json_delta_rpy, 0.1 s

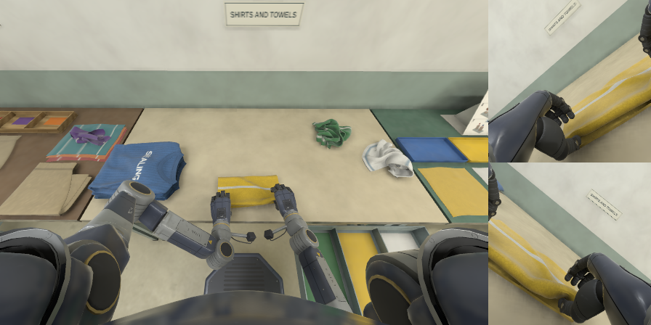R 403 -136 838, 55 10 -83, 81 16 56, 32, tips 15 23 124, 21 70 125, 4 70 125, -13 70 122, -27 72 109. L 375 75 836, 56 4 -83, -83 -7 -56, 31, tips 15 -23 124, 21 -70 125, 4 -70 125, -12 -71 122, -28 -72 110. Base. Head 0 54. Camera 105 0 1513, 58 0 -81, 0 -100 0

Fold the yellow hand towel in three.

{"right": {"position": {"x": -4.2, "y": -1.2, "z": 6.5}, "grip": 0.41, "thumb": {"thumb_x": -0.2, "thumb_y": -5.3, "thumb_z": 0.3}, "index": {"index_x": 0.2, "index_y": 4.7, "index_z": -0.5}, "middle": {"middle_x": 0.0, "middle_y": 5.8, "middle_z": -0.1}, "ring": {"ring_x": 0.0, "ring_y": 5.9, "ring_z": 0.0}, "little": {"little_x": -0.1, "little_y": 5.8, "little_z": 0.0}}, "left": {"position": {"x": -6.0, "y": 0.0, "z": 6.5}, "grip": 0.41, "thumb": {"thumb_x": -0.2, "thumb_y": 4.3, "thumb_z": 0.0}, "index": {"index_x": 0.0, "index_y": -5.9, "index_z": 0.0}, "middle": {"middle_x": 0.0, "middle_y": -5.9, "middle_z": 0.0}, "ring": {"ring_x": 0.0, "ring_y": -4.9, "ring_z": 0.0}, "little": {"little_x": 0.0, "little_y": -5.8, "little_z": 0.0}}}
